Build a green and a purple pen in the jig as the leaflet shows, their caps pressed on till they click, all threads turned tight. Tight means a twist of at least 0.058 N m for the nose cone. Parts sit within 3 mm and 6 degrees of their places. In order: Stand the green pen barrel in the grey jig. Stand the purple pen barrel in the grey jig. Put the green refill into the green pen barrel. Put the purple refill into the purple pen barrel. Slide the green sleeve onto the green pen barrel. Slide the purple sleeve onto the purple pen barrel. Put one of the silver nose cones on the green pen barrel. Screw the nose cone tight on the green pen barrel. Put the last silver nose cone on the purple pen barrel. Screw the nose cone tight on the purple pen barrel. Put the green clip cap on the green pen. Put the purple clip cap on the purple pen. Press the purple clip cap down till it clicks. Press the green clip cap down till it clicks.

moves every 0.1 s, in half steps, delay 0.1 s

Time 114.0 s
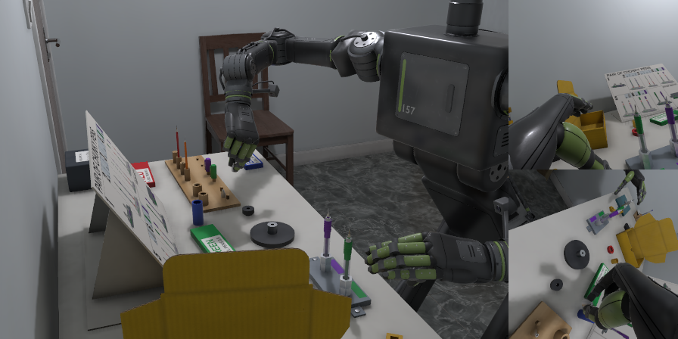C523 R488618526464593498544515412000t515535625i516557625m506544568r490541561l479539556e509570617 L553621427428562532570565531096t515512623i521394624m504394625r487393622l472396602e652639465

R561476407497494499500
R561476407497496499500
R561476407497496499500
R561476407497496499500
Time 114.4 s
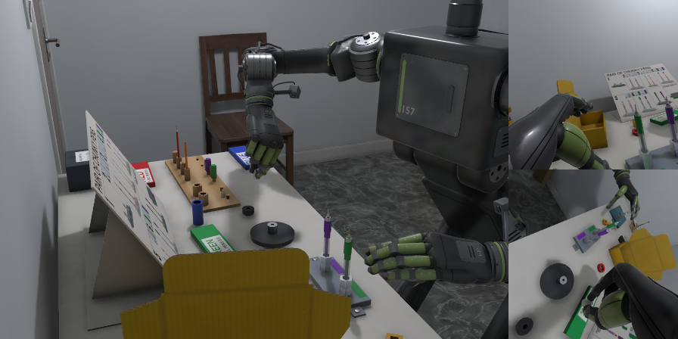C523 R501613506465594496548514413000t515535625i516557625m506544568r490541561l479539556e497578597 L553621427428562532570565530096t515512623i521394624m504394625r487393622l472396602e652639465

R561476407496496500500e462510386
R561478407496496500500
R561476407497496499500
R561476407497496499500
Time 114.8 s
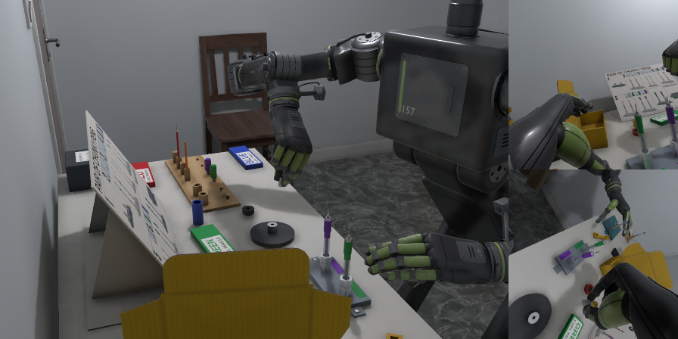C523 R514608485466594493550512414000t515535625i516557625m506544568r490541561l479539556e490579572 L553621427428562532570565530096t515512623i521394624m504394625r487393622l472396602e652639465

R561476407497496499500
R562476409497496499500
R562476409496496500500
R561480411496496500500
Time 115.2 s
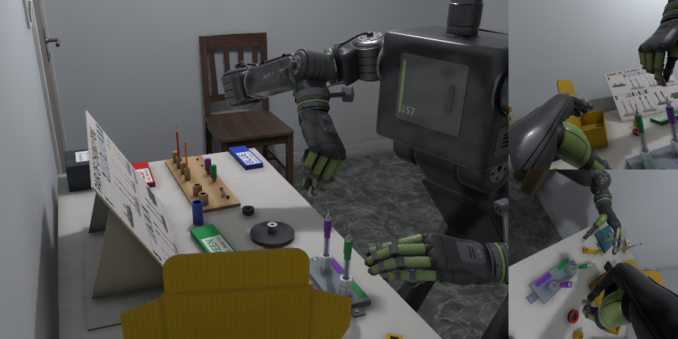C523 R527603465467594491553510416000t515535625i516557625m506544568r490541561l479539556e491578546 L553622427428562532570565531096t515512623i521394624m504394625r487393622l472396602e652639465

R554490420
R545506437498496501500
R528524460
R513536484
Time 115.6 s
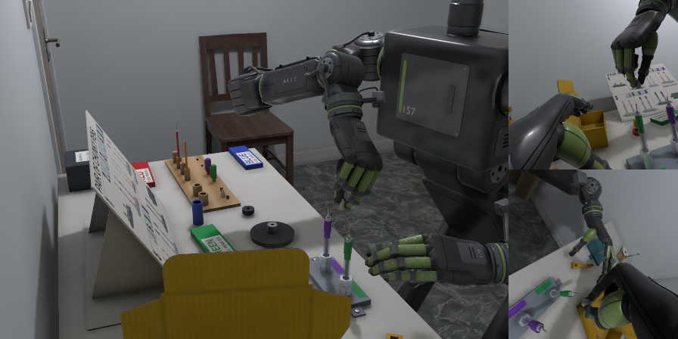C523 R538603449467594489555509417000t515535625i516557625m506544568r490541561l479539556e497578530 L553622427428562532570565531096t515512623i521394624m504394625r487393622l472396602e652639465

R504526499
hold
hold
hold
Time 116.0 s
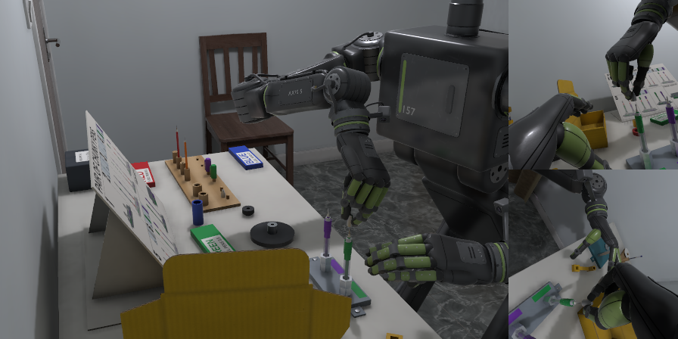C523 R539608447467594488555509417000t515535625i516557625m506544568r490541561l479539556e497580531 L553622427428562532570565531096t515512623i521394624m504394625r487393622l472396602e652639465

hold
hold
R500498504
R498498507
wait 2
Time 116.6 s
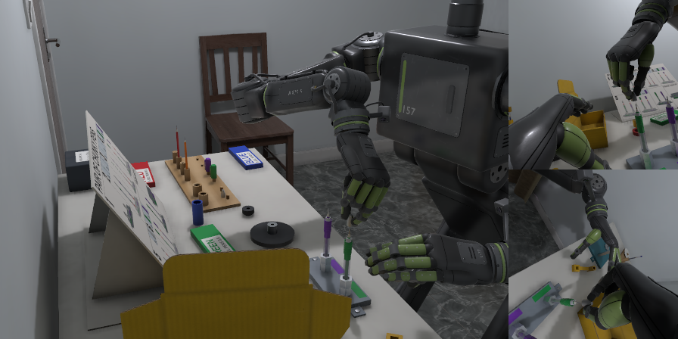C523 R538608448467594488555509417000t515535625i516557625m506544568r490541561l479539556e497580531 L553622427428562532570565531096t515512623i521394624m504394625r487393622l472396602e652639465

hold
R501502504
R502506506499500503500
R501510504
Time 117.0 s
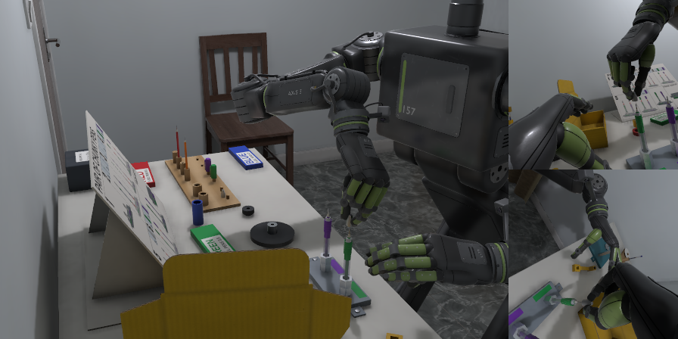C523 R538609448467594488555509417000t515535625i516557625m506544568r490541561l479539556e497580531 L553622427428562532570565531096t515512623i521394624m504394625r487393622l472396602e652639465

R499512503
R499518503e500504504
R501524504
R501522504
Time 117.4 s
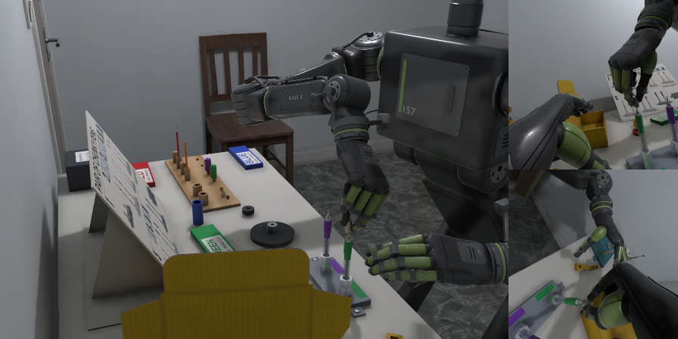C523 R538613448466593488555509417000t515535625i516557625m506544568r490541561l479539556e497582532 L553622427428562532570565531096t515512623i521394624m504394625r487393622l472396602e652638465

R501516502
R499508503
hold
hold
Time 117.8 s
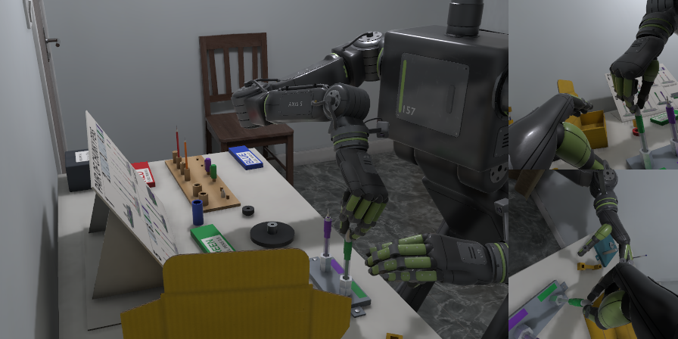C523 R538615448466593488555509417000t515535625i516557625m506544568r490541561l479539556e497583533 L553622427428562532570565531096t515512623i521394624m504394625r487393622l472396602e652638465

hold
Rt500503499i500498499
Rt499500500i500499500
Rt500498500i500502500
Rt501496500i500504500
Rt501495500i500506500m500500502r500500501l500500501
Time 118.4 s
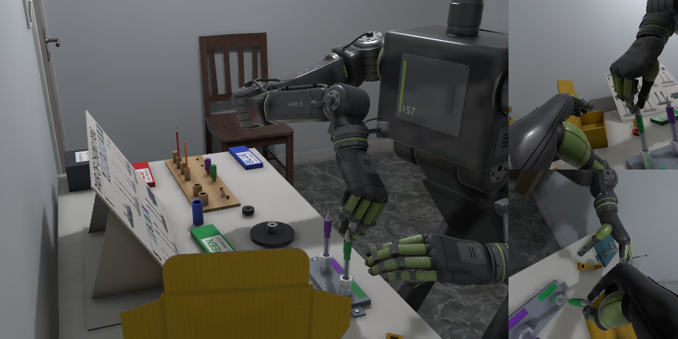C523 R538615448466593488555509417003t515533625i516559625m506544568r490541561l479539556e497583533 L553622427428562532570565531096t515512623i521394624m504394625r487393622l472396602e652638465

Ri499505500r500500502l500500502
Rm500500502r500499503
Rm500500502r500499503l500500502
Rm500500502r500500502l500500502
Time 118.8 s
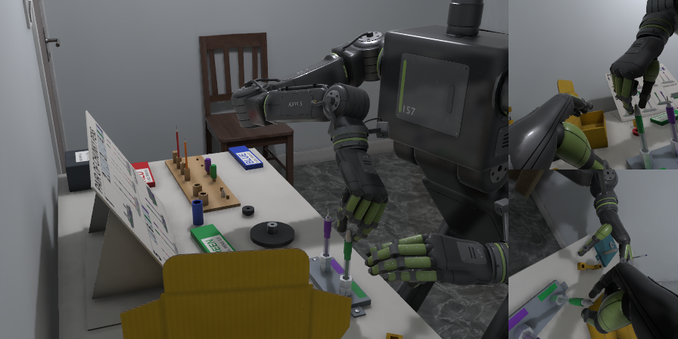C523 R538615448466593488555509417009t515529625i515564625m506544572r490540565l479539559e497583533 L553622427428562532570565531096t515512623i521394624m504394625r487393622l472396602e652638465

Rm500500502r500500502
Rm500500502
Rm500500502
hold
R501490502
R501474502
R501462502
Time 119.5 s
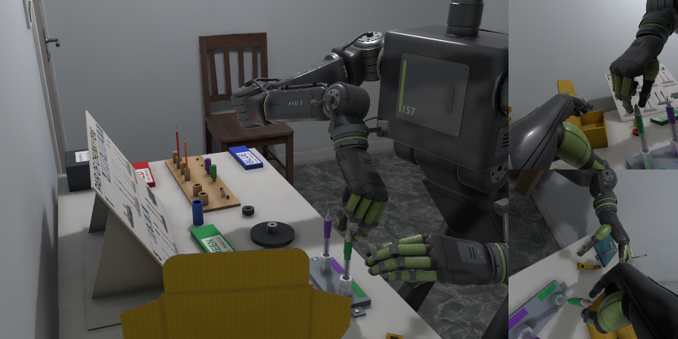C523 R538613448466593488555509417010t515529625i515564625m507543574r490540566l479539559e497582532 L553622427428562532570565531096t515512623i521394624m504394625r487393622l472396602e652638465

R501460502
R501468504
hold
hold
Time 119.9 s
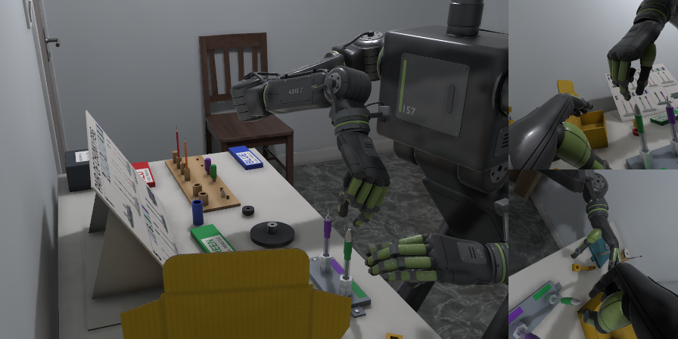C523 R538607448466593488555509417010t515529625i515564625m507543574r490540566l479539559e496579531 L553622427428562532570565531096t515512623i521394624m504394625r487393622l472396602e652638465

R501498502
hold
Rt500499500i500502500
Rt499491502i499512502
Rt499476502i499527502
Rt500465499i500535498
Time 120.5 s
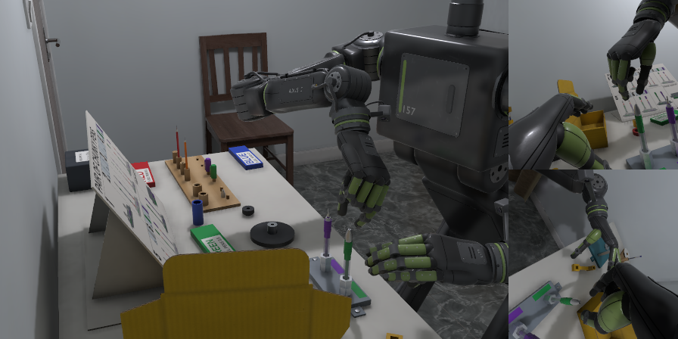C523 R538607448466593488555509417026t514519627i514578628m507544574r490540566l479539559e496579531 L553622427428562532570565531096t515512623i521394624m504394625r487393622l472396602e652638465

Rt501468497i501528496
hold
hold
hold
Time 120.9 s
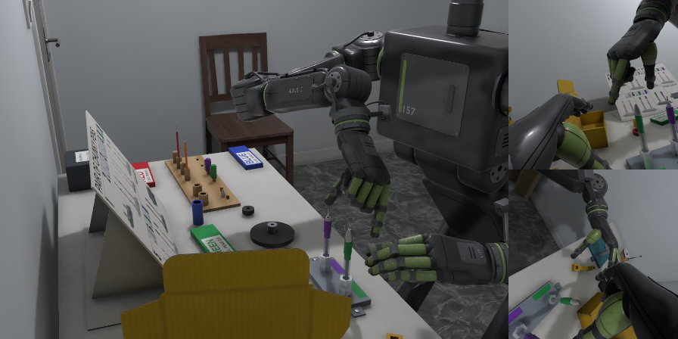C523 R538607448466593488555509417071t515489623i515605624m507544574r490540566l479539559e496579531 L553622427428562532570565531096t515512623i521394624m504394625r487393622l472396602e652638465

hold
hold
R499500503501482497500t500515501i500489501
R497502503504464492500t500517500i500489502
R495504504507450489500t500515497i500485497
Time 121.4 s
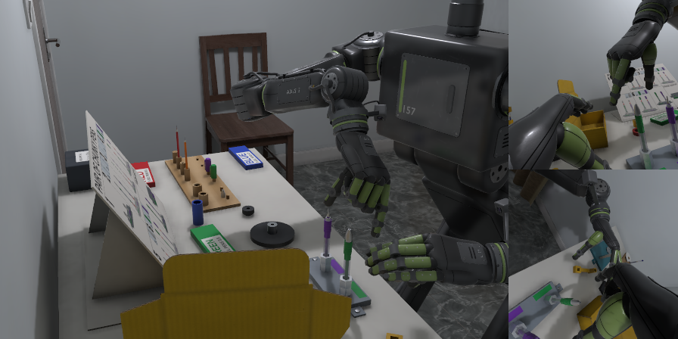C523 R538608448470594485566509425055t516500624i515596625m507544574r490540566l479539559e496579532 L553622427428562532570565531096t515512623i521394624m504394625r487393622l472396602e652638465

R497506503508440488500t500510491i500487490
R497506503510432488500t500511484i500486483
R498506501511430490500t500510486i501489486
R498504501514428491500t500511491i501490492
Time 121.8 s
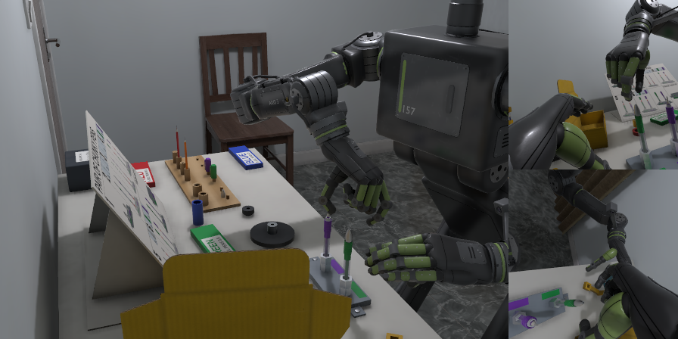C523 R538610448487597482593506464031t516515609i516578609m507544574r490540566l479539559e498581530 L553622427428562532570565531096t515512623i521394624m504394625r487393622l472396602e652638465

R498504501514428493500t501510497i501490498
R498504501517428494500t501510499
R500506500516428496500t500501499i500499499m500500499r500500499l500500499
R502506499515432499500t500498500i500496500m499500500r499500500l500499500e544454428
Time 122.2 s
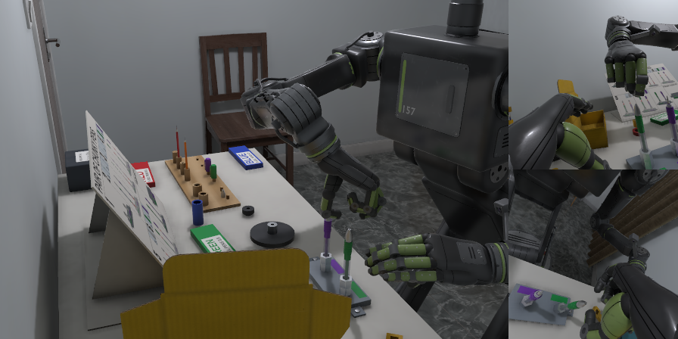C523 R538611448499600490599502517016t517525606i517569607m507544574r490540566l479539559e505578516 L553622427428562532570565531096t515512623i521394624m504394625r487393622l472396602e652638465

R500506500515438501500t500500501i500499500e544440439
R498504501511450502500t500499500i501496500m500500499r500500499l500500499e541446449
R499506503508462504500t500503500i500498500m500500501r500500501l501500500
R499504503505478502500t500501499i500499500m500500501e524480478
